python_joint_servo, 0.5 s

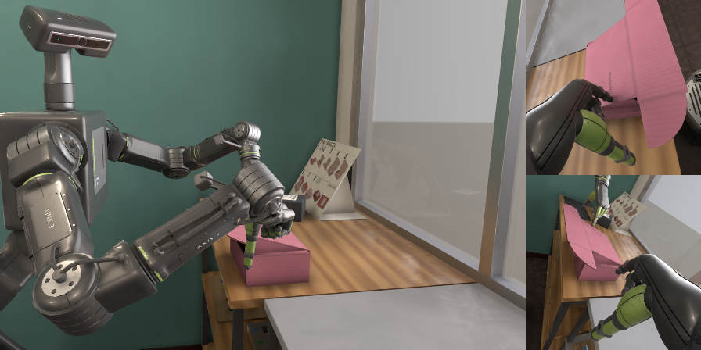R joints 28 55 -6 101 105 -82 -34, 435 -267 157, -3 36 -93, 49 82 30, 68, tips 15 -9 124, 15 103 124, 6 44 74, -10 41 66, -21 39 59. L joints 62 39 -47 94 85 -92 -17, 475 156 130, -19 11 -98, -38 91 17, 64, tips 15 9 124, 16 -96 126, 6 -43 74, -10 -40 66, -21 -39 60. Torso joints 350. Base. Camera 283 -1086 444, 19 97 -17, 98 -19 2
right.servo_j([0.484, 0.961, -0.108, 1.771, 1.836, -1.431, -0.587])
right.gripper.move(0.068)
right.move_thumb(0.015, -0.009, 0.124)
right.move_index(0.015, 0.103, 0.124)
right.move_middle(0.006, 0.044, 0.074)
right.move_ring(-0.010, 0.041, 0.066)
right.move_little(-0.021, 0.039, 0.059)
left.servo_j([1.089, 0.674, -0.818, 1.646, 1.487, -1.606, -0.299])
left.gripper.move(0.064)
left.move_thumb(0.015, 0.009, 0.124)
left.move_index(0.016, -0.096, 0.126)
left.move_middle(0.006, -0.043, 0.074)
left.move_ring(-0.010, -0.040, 0.066)
left.move_little(-0.021, -0.039, 0.060)
torso.move(0.350)
base.move(0.000, 0.000, 0.000)

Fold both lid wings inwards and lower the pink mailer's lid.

right.servo_j([0.789, 0.868, -0.365, 1.582, 1.950, -1.817, -1.102])
right.gripper.move(0.067)
right.move_thumb(0.016, -0.009, 0.124)
right.move_index(0.015, 0.103, 0.125)
left.servo_j([1.075, 0.688, -0.815, 1.675, 1.477, -1.626, 0.007])
left.gripper.move(0.062)
left.move_index(0.016, -0.092, 0.126)
left.move_middle(0.006, -0.044, 0.074)
left.move_ring(-0.010, -0.040, 0.065)
